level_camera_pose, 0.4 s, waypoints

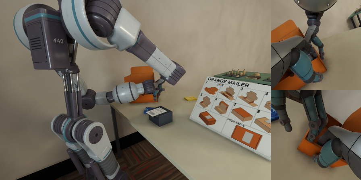R 160 448 1215, 0 100 1, -100 0 6, 4, tips 21 48 151, 30 72 153, 6 73 152. L 138 408 1121, 12 89 45, -18 46 -87, 59, tips 22 -20 154, 30 -103 155, 6 -96 154. Base. Camera 481, -3 29 96, 100 9 0
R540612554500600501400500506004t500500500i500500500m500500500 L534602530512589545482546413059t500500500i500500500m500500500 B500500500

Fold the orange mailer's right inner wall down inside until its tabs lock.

R540613554499600500400499506000t504522491i499484494m499495498 L534606532509592539481540411044t500501499i501522499
